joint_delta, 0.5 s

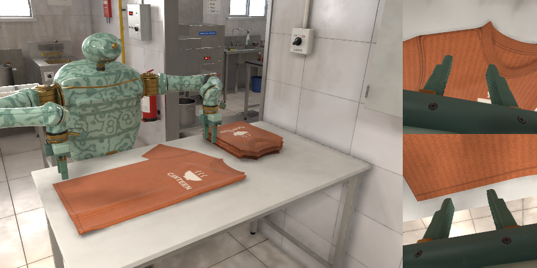R joints 108 68 -91 127 -123 112 -63, 425 -289 105, 1 0 -100, 100 -8 1, 49. L joints 103 68 -84 114 129 -115 -10, 475 333 107, 2 0 -100, 100 -7 2, 50. Torso joints 215. Base. Camera 1527 -550 652, -73 58 -36, 62 79 2

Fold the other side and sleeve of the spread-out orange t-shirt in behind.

R460526492557481464548500 L459538497556452545493500
